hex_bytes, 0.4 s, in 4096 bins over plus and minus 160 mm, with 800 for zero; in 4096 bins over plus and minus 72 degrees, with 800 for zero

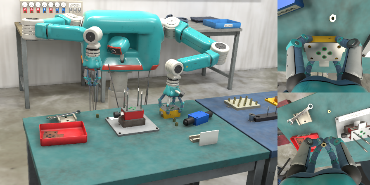R -180 511 1524, -1 100 0, 79 1 -61, 7, tips 0 -10 123, 11 0 123, 0 11 123, -12 0 123. L 192 671 1659, 0 100 0, -34 0 -94, 76, tips 0 45 123, 45 0 123, 0 -44 123, -44 0 123. Base. Camera 707, 2 34 94, 100 -5 0

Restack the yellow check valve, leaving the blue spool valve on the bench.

800800800800800800FFF8008008008008008008008008008008008007F181F69280080080083F800800800800800800800800800800800800800800800
